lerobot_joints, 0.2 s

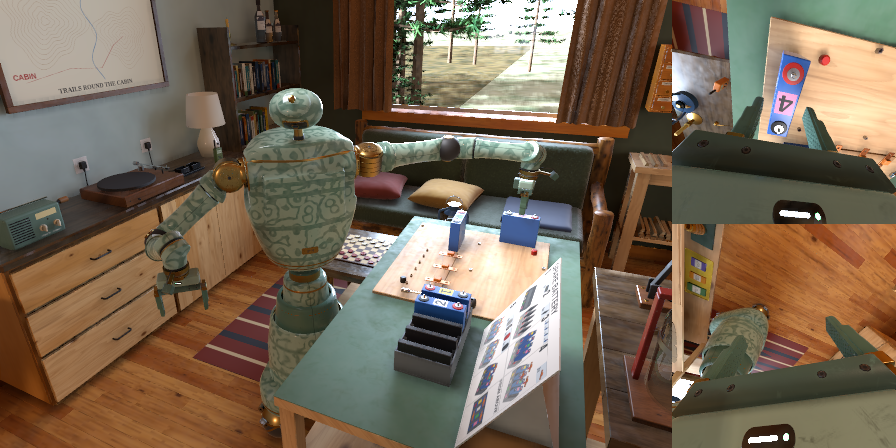R joints 15 52 2 116 164 165 125, 374 -431 50, -9 0 -100, 0 -100 0, 110. L joints 81 96 -76 45 129 -108 -150, 236 784 155, 0 0 -100, 73 -68 0, 56. Torso joints 308. Base. Camera 1544 -272 802, -88 23 -41, 26 97 -2
{"right_j1.pos": 15.1, "right_j2.pos": 52.2, "right_j3.pos": 2.2, "right_j4.pos": 115.9, "right_j5.pos": 163.7, "right_j6.pos": 165.4, "right_j7.pos": 125.5, "right_grip.pos": 100, "left_j1.pos": 80.7, "left_j2.pos": 96.2, "left_j3.pos": -75.7, "left_j4.pos": 44.7, "left_j5.pos": 129.3, "left_j6.pos": -108.3, "left_j7.pos": -149.6, "left_grip.pos": 51, "t1.pos": 307.9, "forward.pos": 0.0, "left.pos": 0.0, "turn_left.pos": 0.0}

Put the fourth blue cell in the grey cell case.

{"right_j1.pos": 15.1, "right_j2.pos": 52.2, "right_j3.pos": 2.2, "right_j4.pos": 115.9, "right_j5.pos": 163.7, "right_j6.pos": 165.4, "right_j7.pos": 125.5, "right_grip.pos": 100, "left_j1.pos": 80.6, "left_j2.pos": 96.0, "left_j3.pos": -76.0, "left_j4.pos": 43.9, "left_j5.pos": 129.4, "left_j6.pos": -107.9, "left_j7.pos": -150.4, "left_grip.pos": 51, "t1.pos": 307.9, "forward.pos": -0.1, "left.pos": 0.0, "turn_left.pos": 0.0}
